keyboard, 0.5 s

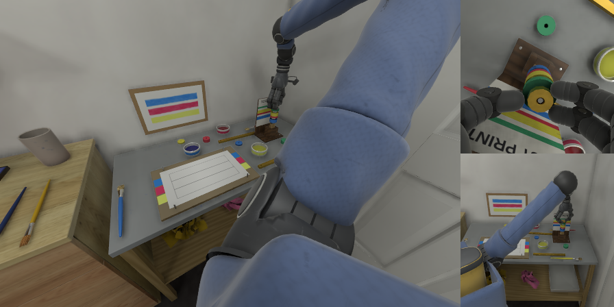R 251 316 832, -1 100 -1, -59 -1 -81, 27, tips 0 -26 159, 15 24 160, -15 24 160. Base. Head -63 37. Camera 504, 0 61 79, 100 0 0

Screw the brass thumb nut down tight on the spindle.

> a1 f2 q9 x1
